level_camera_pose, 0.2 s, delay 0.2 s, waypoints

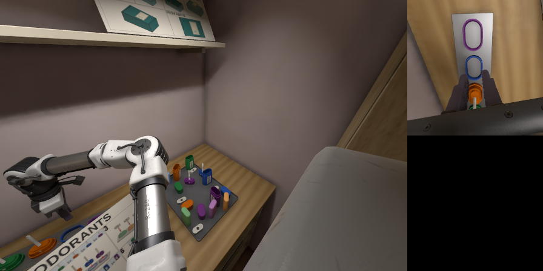R -512 514 289, -1 100 1, 72 1 -69, 22. Base. Head -42 31. Camera 651, 0 51 86, 100 0 0
R372629322499600501572501431022 B500500500 E500500

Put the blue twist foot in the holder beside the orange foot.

R398629339500600501590500455022
